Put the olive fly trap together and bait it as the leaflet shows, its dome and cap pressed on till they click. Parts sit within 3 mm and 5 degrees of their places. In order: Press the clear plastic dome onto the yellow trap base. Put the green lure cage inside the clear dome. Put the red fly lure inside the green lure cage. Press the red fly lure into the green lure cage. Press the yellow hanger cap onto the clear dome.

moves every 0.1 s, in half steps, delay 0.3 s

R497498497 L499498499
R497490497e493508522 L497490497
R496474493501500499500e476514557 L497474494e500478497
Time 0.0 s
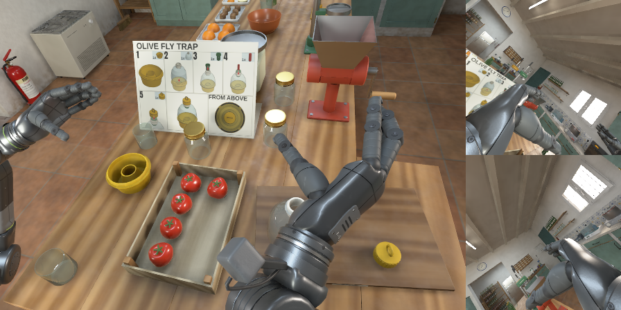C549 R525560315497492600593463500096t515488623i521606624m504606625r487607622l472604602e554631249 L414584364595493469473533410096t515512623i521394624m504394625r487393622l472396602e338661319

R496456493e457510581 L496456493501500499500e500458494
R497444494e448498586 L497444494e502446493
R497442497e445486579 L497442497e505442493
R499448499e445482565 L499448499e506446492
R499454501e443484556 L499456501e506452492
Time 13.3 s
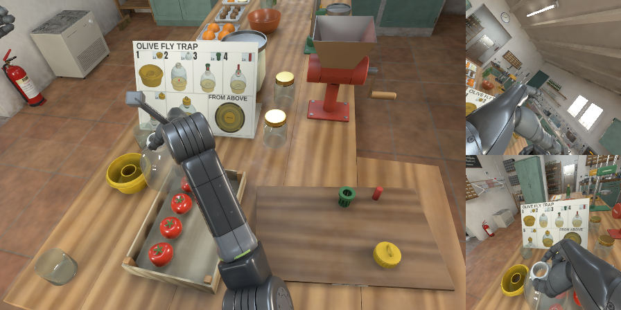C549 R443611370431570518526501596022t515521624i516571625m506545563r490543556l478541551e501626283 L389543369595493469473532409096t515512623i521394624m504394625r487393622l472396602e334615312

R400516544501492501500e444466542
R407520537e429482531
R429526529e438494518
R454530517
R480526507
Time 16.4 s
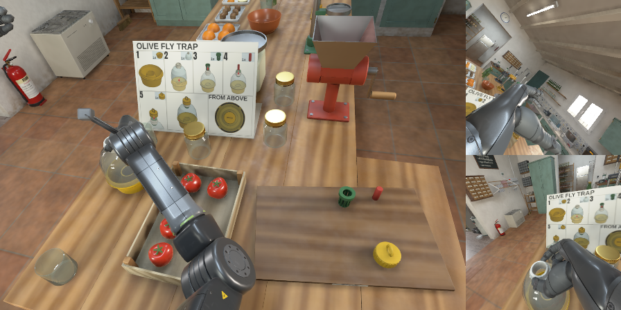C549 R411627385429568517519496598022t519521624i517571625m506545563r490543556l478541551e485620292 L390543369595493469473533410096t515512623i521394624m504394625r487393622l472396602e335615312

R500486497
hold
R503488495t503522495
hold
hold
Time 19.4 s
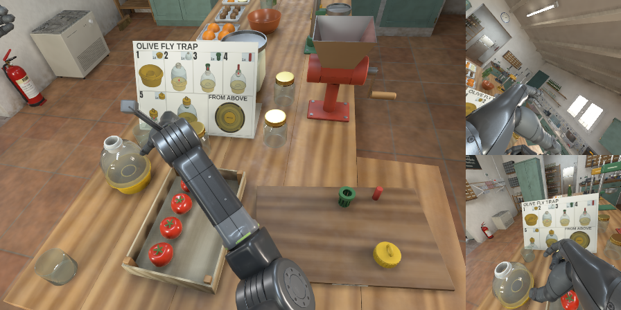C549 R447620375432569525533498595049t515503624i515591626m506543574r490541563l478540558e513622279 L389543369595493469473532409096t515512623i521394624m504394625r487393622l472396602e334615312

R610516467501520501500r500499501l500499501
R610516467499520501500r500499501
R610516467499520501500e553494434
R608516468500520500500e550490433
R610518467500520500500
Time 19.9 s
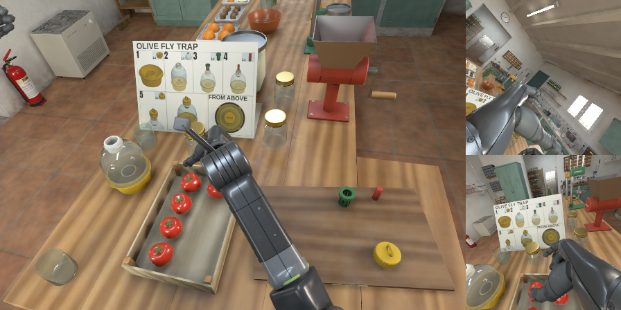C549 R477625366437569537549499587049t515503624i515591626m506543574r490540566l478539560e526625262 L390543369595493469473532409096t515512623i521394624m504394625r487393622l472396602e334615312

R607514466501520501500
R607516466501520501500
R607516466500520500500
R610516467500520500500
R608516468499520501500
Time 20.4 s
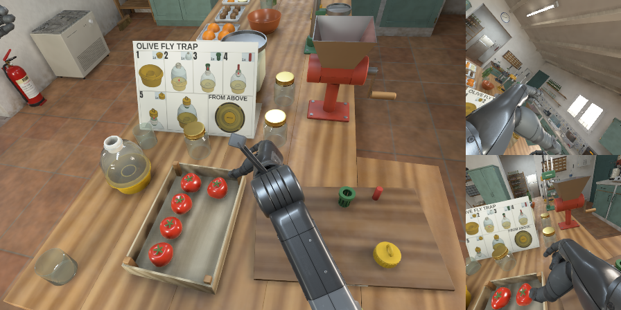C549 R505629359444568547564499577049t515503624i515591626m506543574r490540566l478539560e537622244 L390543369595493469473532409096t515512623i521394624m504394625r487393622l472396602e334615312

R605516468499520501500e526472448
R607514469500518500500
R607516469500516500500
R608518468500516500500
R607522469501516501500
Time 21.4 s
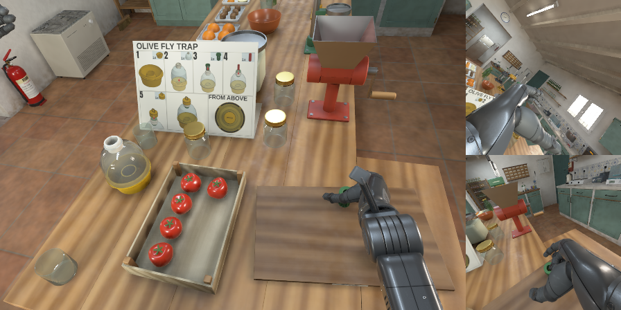C549 R557639345458568561583500556049t515503624i515591626m506543574r490540566l478539560e547610223 L390543369595493469473532409096t515512623i521394624m504394625r487393622l472396602e334615312

R497522511
hold
hold
hold
hold
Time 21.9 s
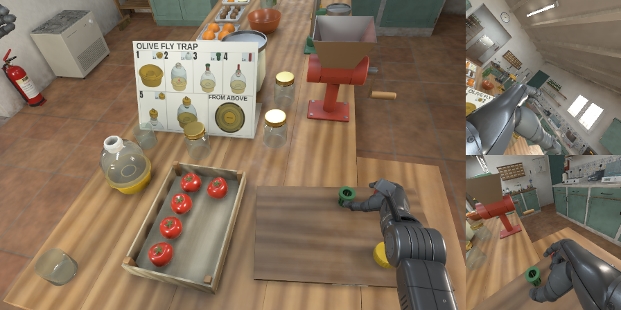C549 R565648346459568561583500555049t515503624i515591626m506543574r490540566l478539560e546613226 L390543369595493469473532409096t515512623i521394624m504394625r487393622l472396602e334615312

R499498499
hold
R496498498
hold
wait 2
R493506507t500505500i500496500
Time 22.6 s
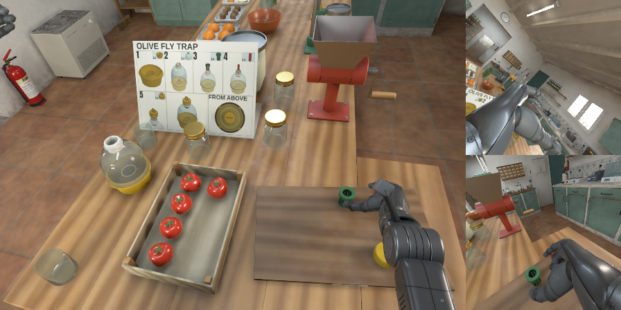C549 R565648346459568561583500555049t515503624i515591626m506543574r490540566l478539560e545613226 L390543369595493469473532409096t515512623i521394624m504394625r487393622l472396602e334615312

R488516516
R483524523t500505500i500496500
R483524523t500504500i500496500
R483520517t500504500i500496500
R488514513t500504500i500496500
R493508507t500504500i500496500
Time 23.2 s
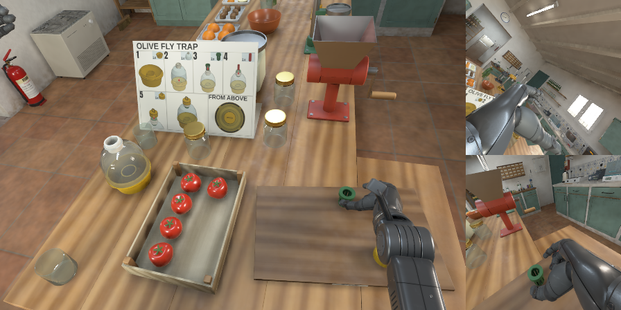C549 R562652349459568561583500555042t515508624i515586626m506543574r490540566l478539560e543617230 L390543369595493469473532409096t515512623i521394624m504394625r487393622l472396602e334615312

Rt500503500i500495500
Rt500503500i500495500
Rt500503500i500495500
Rt500504500i500494500
Rt500504500i500494500
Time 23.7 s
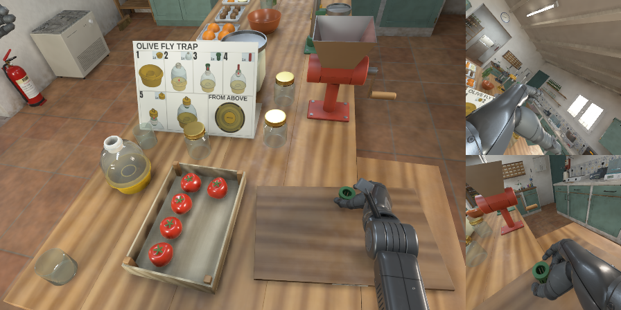C549 R561655352459568561583500555032t515514624i515578626m506543574r490540566l478539560e541619232 L390543369595493469473532409096t515512623i521394624m504394625r487393622l472396602e334615312

Rt500504500i500494500
Rt500504500i500494500
Rt500504500i500494500
Rt500501500i500498500
Rt500505499i500494498l501501499
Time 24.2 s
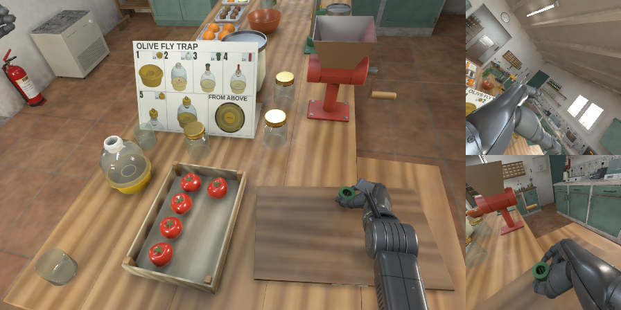C549 R561655352459568561583500555023t515519624i515571626m506543574r490540566l478539560e541619232 L390543369595493469473532409096t515512623i521394624m504394625r487393622l472396602e334615312

Rt501510498i501490497m500500497r500500497l501500497
Rt501512498i502488497l501500497
R496484498m500500497r500500497l501500497
R492462500t501512498m500500497r500500497l501501497
R472444501501496499500m500500497e513482496
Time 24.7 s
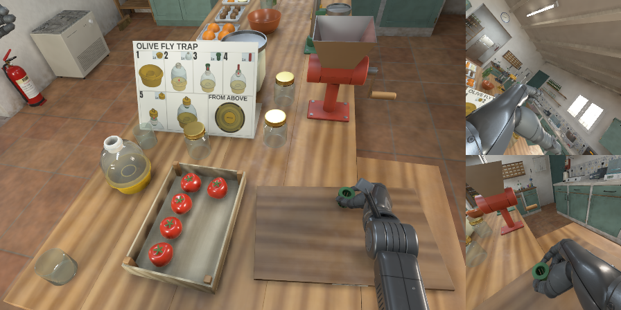C549 R561655352459568561583500555021t515520624i515568625m506543572r490540564l479539558e541619232 L390543369595493469473532409096t515512623i521394624m504394625r487393622l472396602e334615312

R439434509500492500500m500500497r500500497l500500498
R411436518500486500500m500500497r500501497l500500498
R395444521500484500500
R388458522500482500500m500500497r500501498l500501498
R385462522500482500500
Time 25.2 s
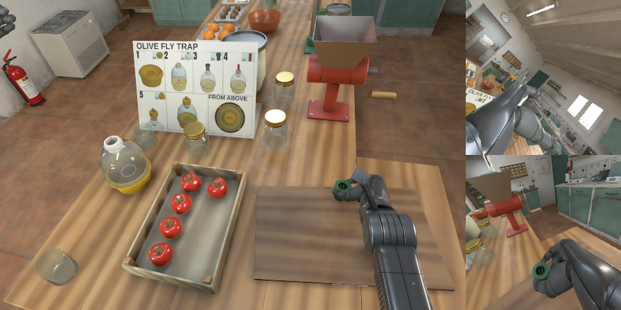C549 R553644354457568560581500558020t515520624i516568625m506543568r490540560l479540554e543617233 L390543369595493469473532409096t515512623i521394624m504394625r487393622l472396602e334615312

R384464523500480500500
R385466522500480500500m500501498r500501499l500501499
R384466523500478500500
R384468523500478500500e477506553
R385468525500478500500m500501500r500501499e476504557
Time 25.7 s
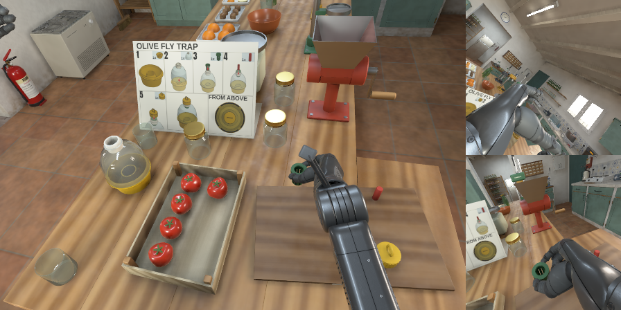C549 R522634360448568552570500571021t515520624i516568625m506544564r490541557l478541552e539621241 L390543369595493469473532409096t515512623i521394624m504394625r487393622l472396602e334615312

R385468525501478501500
R384468523501476501500
R385468522500476500500
R387468523500478500500
R387468523500480500500
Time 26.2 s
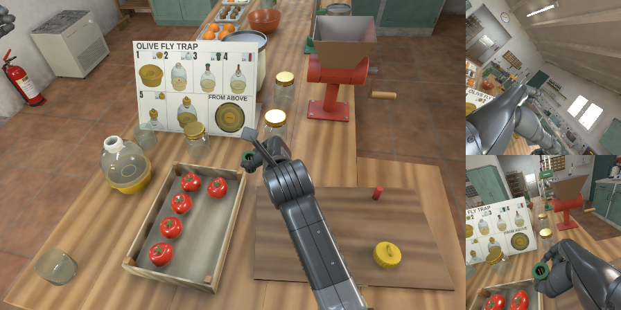C549 R493626367439568541555500583021t515520624i516568625m506545563r490542556l478541551e532623256 L390543369595493469473532409096t515512623i521394624m504394625r487393622l472396602e334615312

R385468525500478500500
R387468523500478500500
R387468523500480500500e447482566
R385466522501482501500
R385466522501482499500
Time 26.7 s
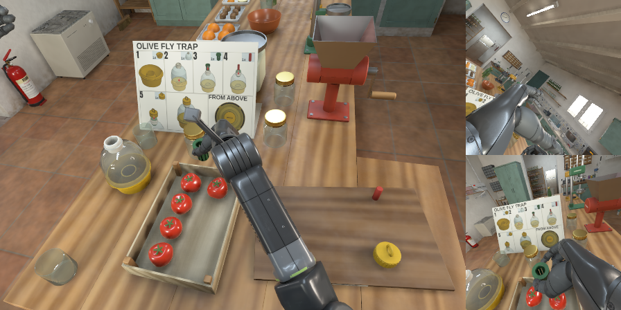C549 R467620372433568529540500592021t515520624i516568625m506545563r490542556l478541551e520622273 L390543369595493469473532409096t515512623i521394624m504394625r487393622l472396602e334615312

R385468522500482500500
R388470522500484500500
R385472522501486501500
R393478521503490500500
R398486518t502512498i500489498
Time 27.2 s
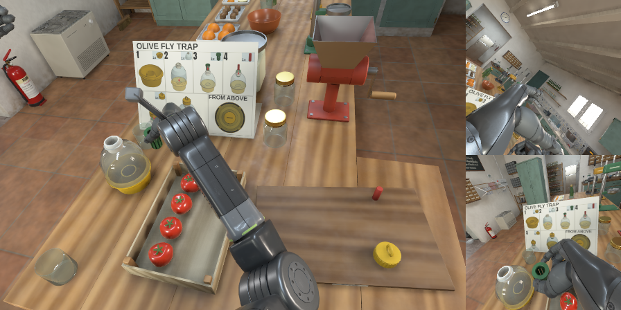C549 R437612379429568518524500597021t515520624i516568625m506545563r490542556l478541551e503616289 L389543369595493469473532409096t515512623i521394624m504394625r487393622l472396602e334615312

R420498512500500500500e442482525
R446512508
R474516504
hold
hold
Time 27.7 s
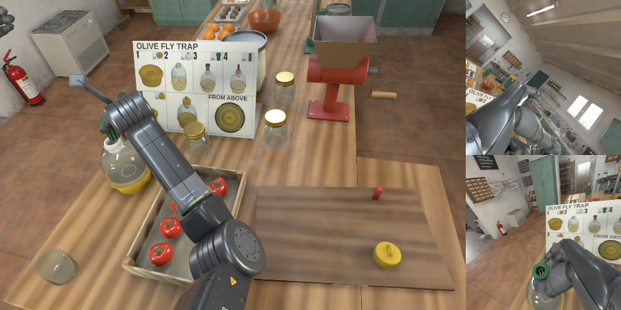C549 R412609384428568513519500598021t516520624i514568626m506545563r490542556l478541551e487611297 L389543369595493469473532409096t515512623i521394624m504394625r487393622l472396602e334615312

hold
hold
hold
hold
R504498496t500512498i502488497
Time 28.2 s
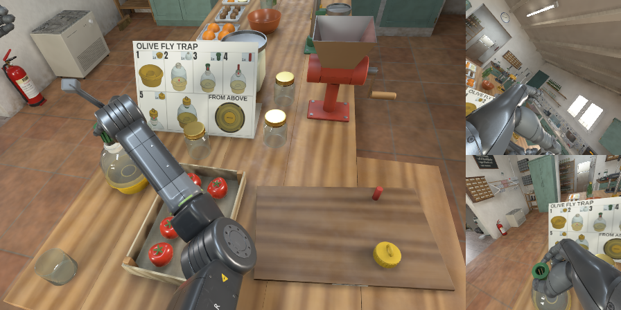C549 R410611384428568514519500598021t516520624i514568626m506545563r490542556l478541551e486612297 L389543369595493469473532409096t515512623i521394624m504394625r487393622l472396602e334615312

hold
hold
hold
R501506501504500499500
R500516503506500497500
R501528501
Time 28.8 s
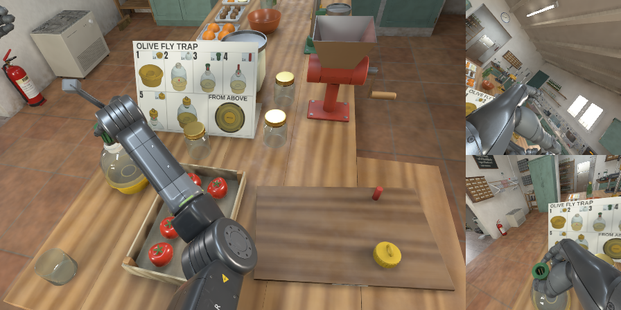C549 R410612384428568514519500598021t516520624i515568626m506545563r490542556l478541551e486612297 L389543369595493469473532409096t515512623i521394624m504394625r487393622l472396602e334615312

R501530499
R503534497
R503532497
R503528497t499512498
R501520499
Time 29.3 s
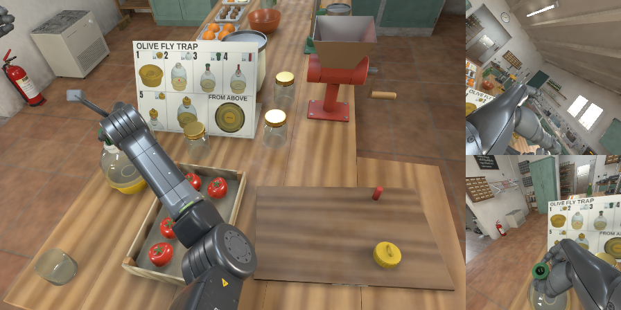C549 R410619385429568516519497598021t516520624i515568626m506545563r490542556l478541551e486615295 L389543369595493469473532409096t515512623i521394624m504394625r487393622l472396602e334615312

R500510497
hold
hold
hold
R503498497t501506499i501494499
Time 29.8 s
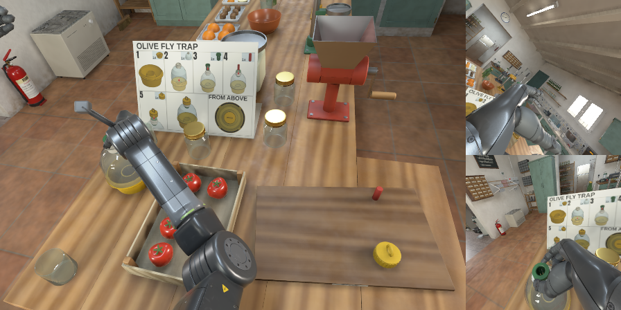C549 R410623385429568516519497598021t514520624i515568626m506545563r490542556l478541551e486617294 L389543369595493469473532409096t515512623i521394624m504394625r487393622l472396602e334615312

R503500497t501500500i500499500
Rt500499500i500501500
Rt500499500i500502500
R503496497t499498500i500502500
R507492496t499497500i500503500
R519476494t500494500i500508500m500499504r500500503l500500502
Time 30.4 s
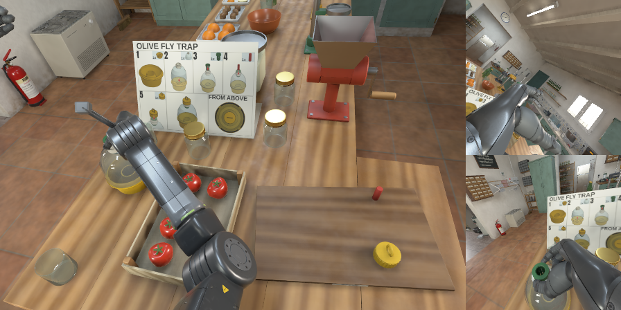C549 R410623385429568516519497598024t514518624i515570626m506545563r490542556l478541551e486618293 L389543369595493469473532409096t515512623i521394624m504394625r487393622l472396602e334615312

R535464491t501497500m500499506r500499504l500499503
R566462481501502501500t501500500i500504500m500500506r500497504l501498506
R596472476500504500500m500500506r500499505e574502477
R614488471500508500500m500499505r500499505l500500503e583508466
R618496470500512500500m500499504l500500502e580512458
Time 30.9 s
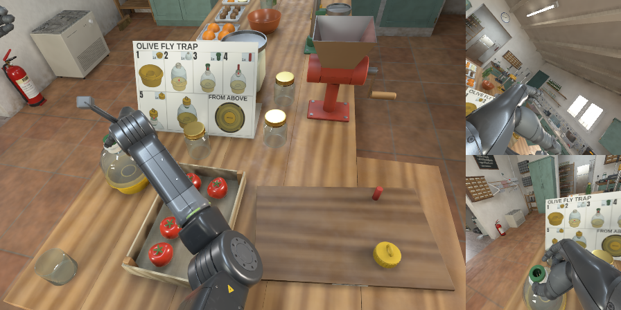C549 R417618384429568516520497598032t515514624i515578626m506544568r490541560l478540555e491617293 L389543369595493469473532409096t515512623i521394624m504394625r487393622l472396602e334615312

R615508470499516501500l500500502e572518449
R615512470499518501500r500500502e570518446
R614516471500518500500e567516440
R617516468501518501500
R617516468501518501500
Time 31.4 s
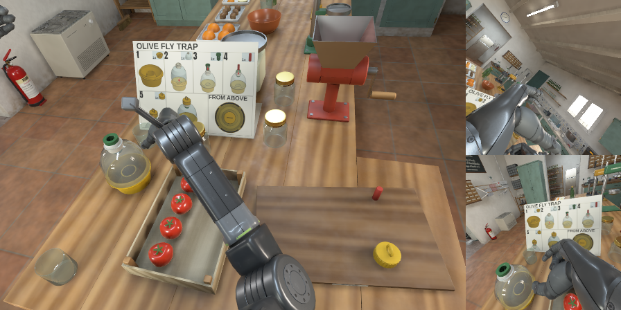C549 R446618377431568524531497595030t515515624i515578626m506543574r490540565l479539559e511620281 L390543369595493469473532409096t515512623i521394624m504394625r487393622l472396602e334615312

R615518470499520501500
R616518471499520501500
R614516471500520500500
R612518469500520500500
R612516469501522501500e546490435
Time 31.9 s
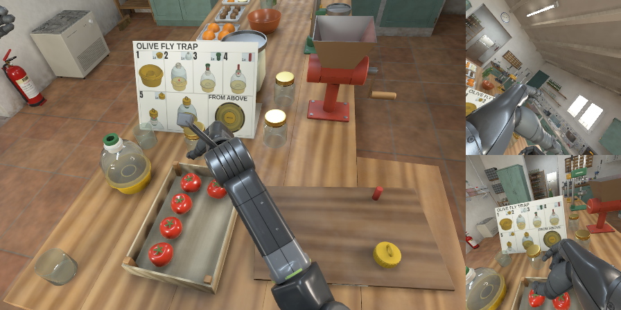C549 R475623370435567536546498589030t515515624i515578626m506543574r490540566l479540559e526623265 L390543369595493469473532409096t515512623i521394624m504394625r487393622l472396602e334615312

R615518470500522503500
R615516470499522501500
R614516471499522501500
R614516471500522500500
R612518469500522500500
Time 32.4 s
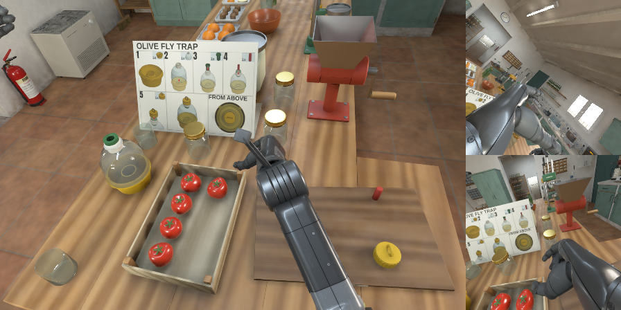C549 R504627363442567547562498578030t515515624i515578626m506543574r490540566l479540559e537621248 L390543369595493469473532409096t515512623i521394624m504394625r487393622l472396602e334615312

R612518469500520500500
R611518471500520500500
R612516472500520500500e521474460
R612516472500520500500e519474464
R614516471500520500500e517474468
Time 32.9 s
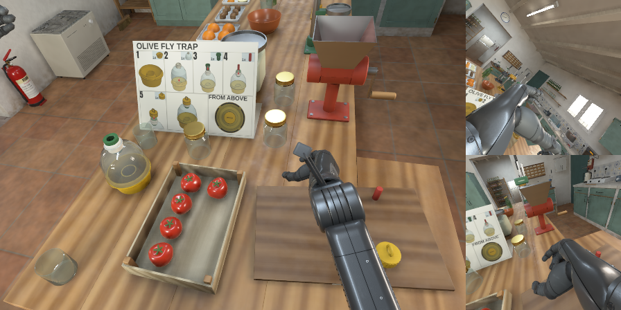C549 R536633355452567557576499565030t515515624i515578626m506543574r490540566l479540559e543617235 L390543369595493469473532409096t515512623i521394624m504394625r487393622l472396602e334615312

R611518471499518501500
R614518471500518500500
R613522474501516501500
R606528478500514500500
R600534486
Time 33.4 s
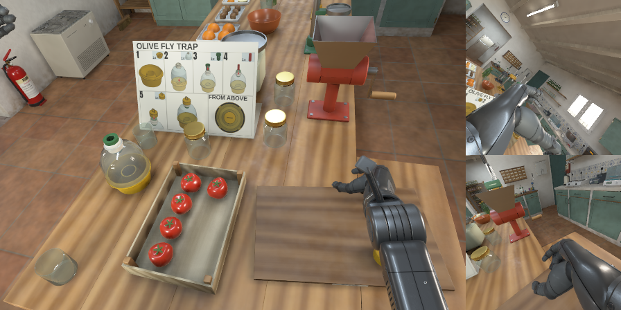C549 R562637349461566564585500553030t515515624i515578626m506543574r490540566l479540559e547611228 L390543369595493469473532409096t515512623i521394624m504394625r487393622l472396602e334615312

R582540496500504500500
R549542507
R516538515
R499522511
hold
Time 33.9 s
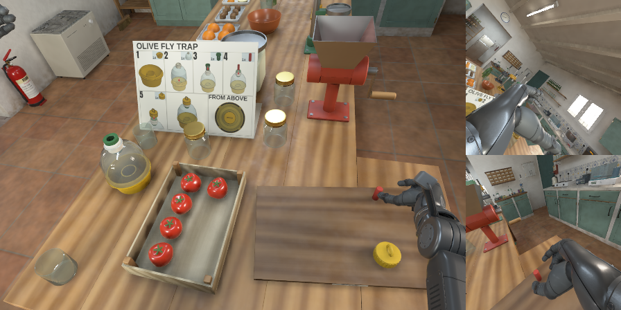C549 R585647347464566566588500547030t515515624i515578626m506543574r490540566l479540559e546611232 L390543369595493469473532409096t515512623i521394624m504394625r487393622l472396602e334615312

hold
hold
hold
R497498500
hold
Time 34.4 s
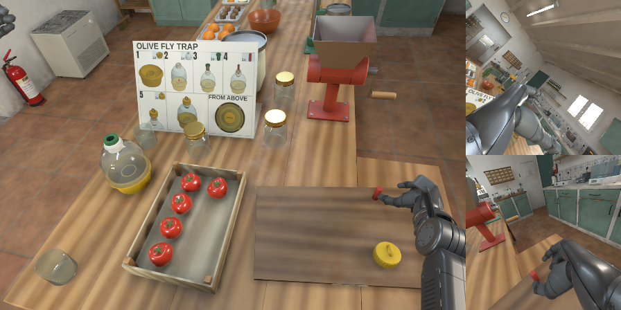C549 R585650348464566566588500547030t515515624i515578626m506543574r490540566l479540559e545613235 L390543369595493469473532409096t515512623i521394624m504394625r487393622l472396602e334615312

R494498500
R494496500
hold
hold
hold
R491510511499500499500t500505500i500494500
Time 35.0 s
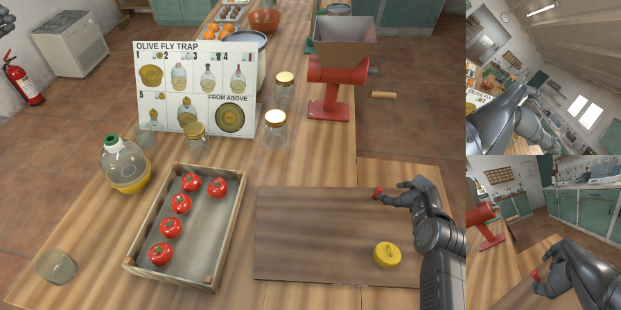C549 R584650349464566566588500547030t515515624i515578626m506543574r490540566l479540559e545613235 L390543369595493469473532409096t515512623i521394624m504394625r487393622l472396602e334615312

R484524525i500493500
R481528530t500505500i500493500
R484522525t500504500i500493500
R489512512t500504500i500492500
Rt500504500i500492500
Rt500505500i501492500
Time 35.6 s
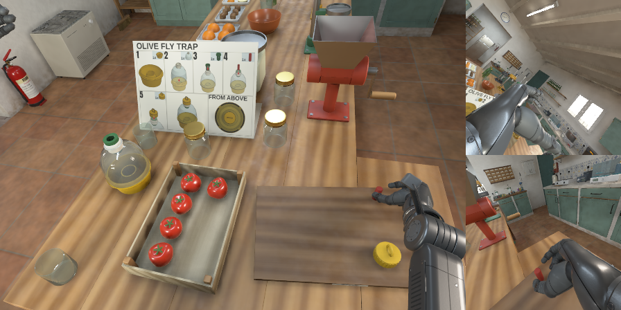C549 R582655353465567566588500547022t515520625i515571626m506543574r490540566l479540559e542616241 L390543369595493469473532409096t515512623i521394624m504394625r487393622l472396602e334615312

Rt500505500i501492500
Rt500505500i501492500
Rt500505500i501492499
Rt500505500
Rt500505499i501494498r500500499
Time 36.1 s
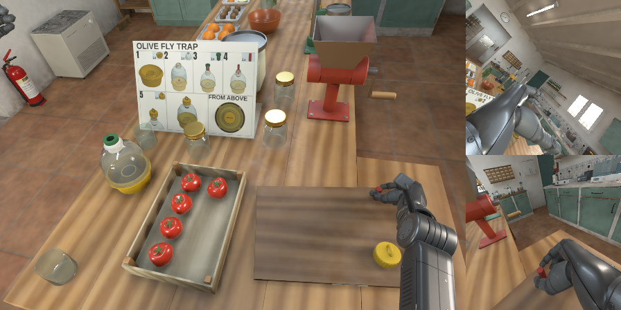C549 R581656354465567566588500547009t515527625i516559626m506543574r490540566l479540559e542617241 L390543369595493469473532409096t515512623i521394624m504394625r487393622l472396602e334615312

Rt501509497i502490496m500500498r500500498l500500498
Rt501513496i502487495m500500497r500500497
Rm500500497r500500497l501500497
Rm500500497r500500497
Rm500500497r500500497l501501498
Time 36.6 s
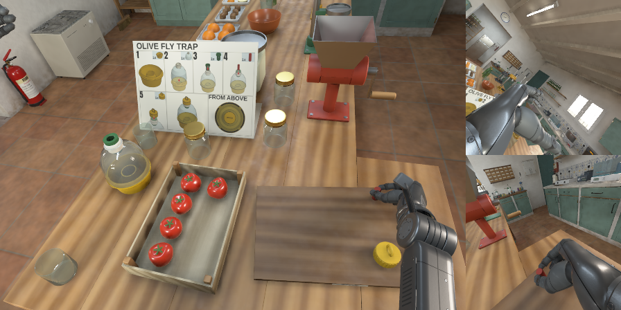C549 R581656354465567566588500547006t515528625i517555626m506543573r490540565l478540558e542617241 L390543369595493469473532409096t515512623i521394624m504394625r487393622l472396602e334615312

Rm500500497r500500497l500500498
R499496499
R500496497m500500497r500500497l500500498
hold
Rm500500497r499501498l500501498
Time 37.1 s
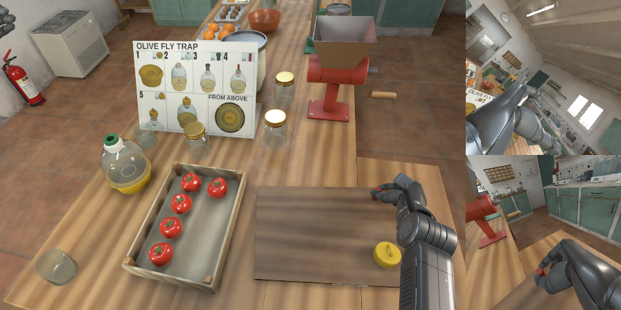C549 R581656354465567566588500547005t515529624i516555626m506544568r491540560l479540555e542617241 L390543369595493469473532409096t515512623i521394624m504394625r487393622l472396602e334615312

hold
Rm500501498r500501499l500501498
hold
R496484498m500501498r500501499l500501499
R492464500
R471444504499498499500
R440436508499494499500r499502499
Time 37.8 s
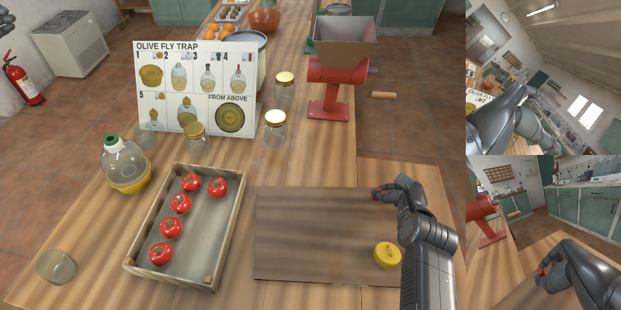C549 R581655354465567566588500547006t515529624i516555626m507545563r490541557l478541551e542616241 L390543369595493469473532409096t515512623i521394624m504394625r487393622l472396602e334615312

R410438513500488500500
R397446517500484500500
R391456519500482500500
R387464521500482500500
R386468519501482501500e495506512
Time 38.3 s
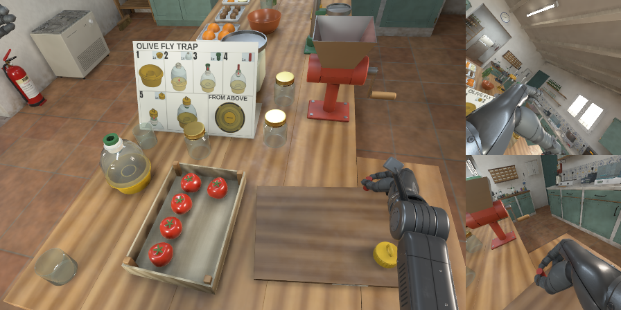C549 R566642357461567563585500553006t515529624i516555626m507545562r489543556l478542551e544614237 L390543369595493469473532409096t515512623i521394624m504394625r487393622l472396602e334615312

R386468519501480501500
R386470519500480500500
R386470519500480500500
R387472521500478500500
R387470521500478500500
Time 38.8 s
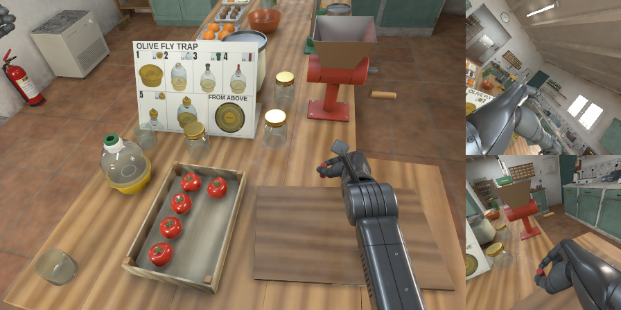C549 R540635362452567557576500564006t515529624i516555626m507545562r489543556l478542551e542616241 L390543369595493469473532409096t515512623i521394624m504394625r487393622l472396602e334615312

R387470521500478500500
R386470519500478500500
R386470519500478500500
R386470519501478501500e471500555
R388470519501478501500
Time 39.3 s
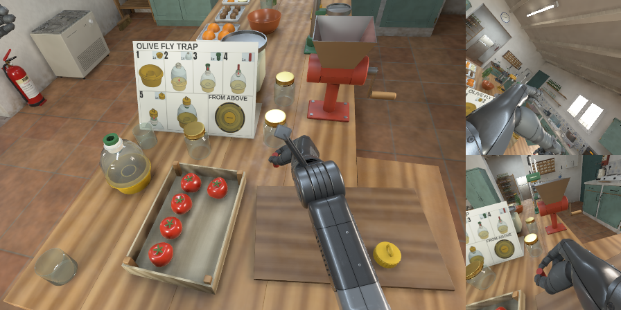C549 R512628367443567547564500577006t515529624i516555626m507545562r489543556l478542551e536620252 L390543369595493469473532409096t515512623i521394624m504394625r487393622l472396602e334615312

R388472519500478500500
R387470521500478500500
R388470519500480500500
R387470521500480500500
R387472521500480500500
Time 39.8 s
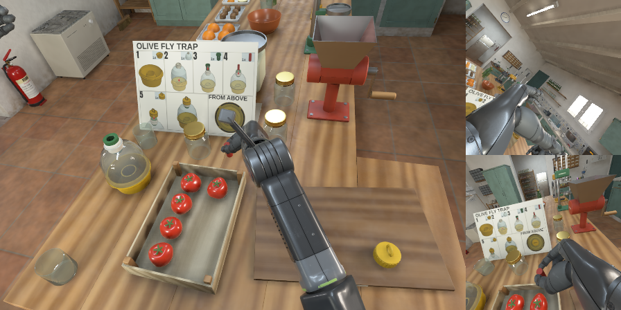C549 R483622373435567535548500588006t515529624i516555626m507545562r489543556l478542551e527620267 L390543369595493469473532409096t515512623i521394624m504394625r487393622l472396602e334615312

R387472521500482500500
R388470519500482500500
R387470518501482501500e439478557
R389472516501484501500e438476553
R390474518500486500500e431474551
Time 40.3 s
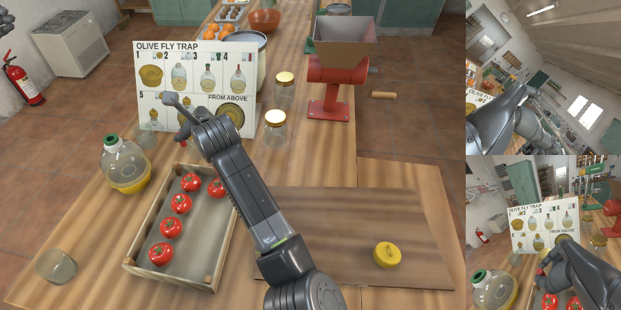C549 R451614379429567522531500595006t515529624i516555626m507545562r489543556l478542551e513617282 L390543369595493469473532409096t515512623i521394624m504394625r487393622l472396602e334615312

R387474518500490500500e424472550
R390480518500494500500
R400488514
R421500511
R450514504503500500500
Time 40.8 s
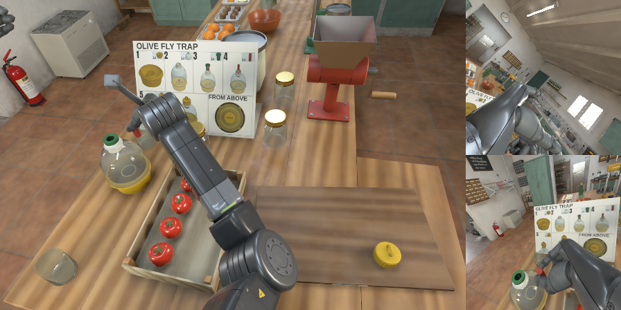C549 R425609383427567515520501598006t515529624i516555626m507545562r489543556l478542551e496611295 L389543369595493469473532409096t515512623i521394624m504394625r487393622l472396602e334615312

R477516502
R494510500
hold
hold
hold
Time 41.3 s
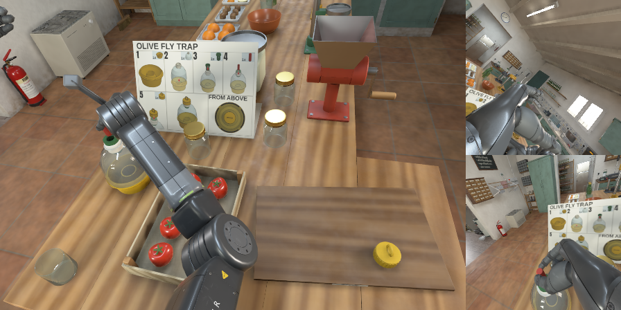C549 R410611386427567515519500598006t515529624i516555626m507545562r489543556l478542551e487610297 L390543369595493469473532409096t515512623i521394624m504394625r487393622l472396602e334615312

hold
Rt502513496i502489496
R504496496
R507498496
hold
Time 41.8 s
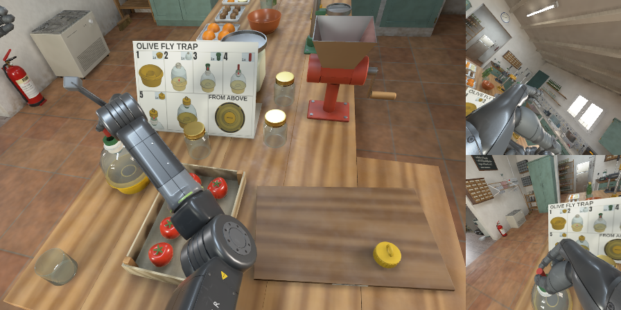C549 R410611386427567515520500598006t515529624i516555626m507545562r489543556l478542551e486610297 L389543369595493469473532409096t515512623i521394624m504394625r487393622l472396602e334615312

hold
hold
R499504496494500503500
R499512496490500504500
R499520496491500502500
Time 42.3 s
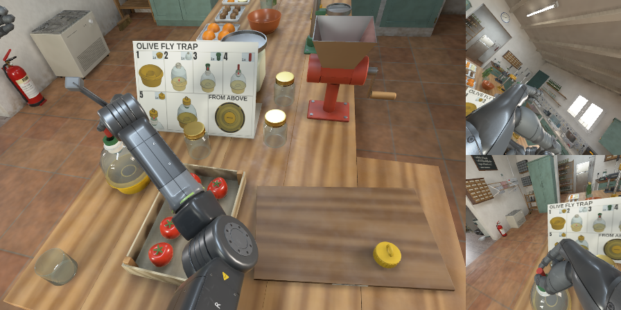C549 R411611386427567515520500598006t516530624i516555626m507545562r489543556l478542551e487611297 L389543369595493469473532409096t515512623i521394624m504394625r487393622l472396602e334615312

R503524497
R503524497
R503522497500500500500
R502518496
R502514496
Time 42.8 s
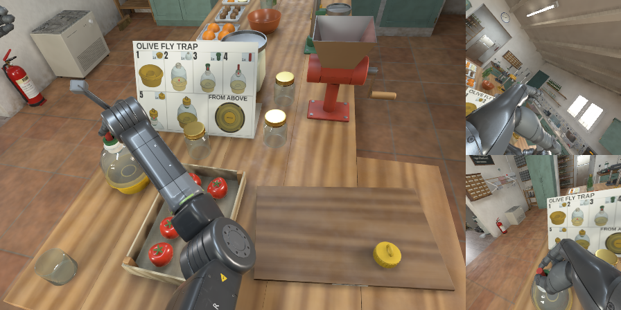C549 R410616386426567511520505598006t516530624i516555626m507545562r489543556l478542551e486612296 L389543369595493469473532409096t515512623i521394624m504394625r487393622l472396602e334615312

R501506499
R501502499
hold
hold
R503498497t500506498i501494498
